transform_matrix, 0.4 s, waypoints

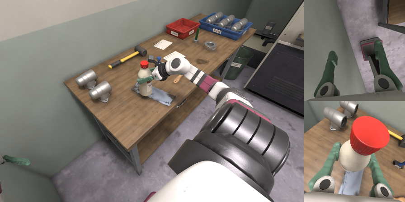R 520 -436 153, 78 26 -57, 31 -95 0, 70. L 562 211 67, 0 0 -100, 0 -100 0, 100. Camera 104 -57 626, 44 -46 -77, -72 -69 0
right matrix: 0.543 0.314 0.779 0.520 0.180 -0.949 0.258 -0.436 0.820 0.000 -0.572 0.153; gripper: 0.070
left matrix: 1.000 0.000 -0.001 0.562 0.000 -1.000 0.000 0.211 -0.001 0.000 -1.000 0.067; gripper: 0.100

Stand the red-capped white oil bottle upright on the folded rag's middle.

right matrix: 0.541 0.310 0.781 0.511 0.180 -0.951 0.252 -0.475 0.821 0.004 -0.571 0.137; gripper: 0.061
left matrix: 1.000 0.000 0.000 0.562 0.000 -1.000 0.001 0.212 0.000 -0.001 -1.000 0.067
